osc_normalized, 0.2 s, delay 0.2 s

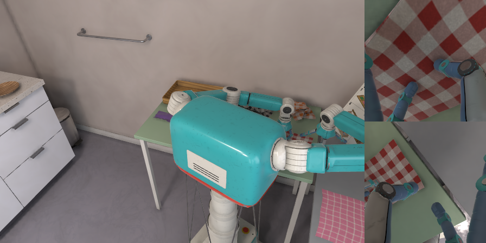R 427 -272 146, 32 10 -94, -88 -34 -34, 29, tips 0 -21 123, 93 0 111, 0 21 123, -93 0 111. L 474 -64 13, -1 0 -100, -28 96 0, 35, tips 0 24 123, 95 0 110, 0 -24 123, -95 0 110. Base. Camera -696 -468 1095, 55 55 -62, 65 -75 -9

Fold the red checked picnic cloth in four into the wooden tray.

[0.000, 0.000, 0.000, 0.000, 0.000, 0.000, 0.53, 0.000, 0.000, 0.000, 0.000, 0.000, 0.000, 0.000, 0.000, 0.000, 0.000, 0.000, 0.000, 0.000, 0.000, 0.000, 0.000, 0.000, 0.000, 0.71, 0.000, -0.043, -0.020, -0.023, 0.000, 0.023, 0.000, 0.069, -0.026, 0.025, 0.000, 0.025, 0.000, 0.000, 0.000]
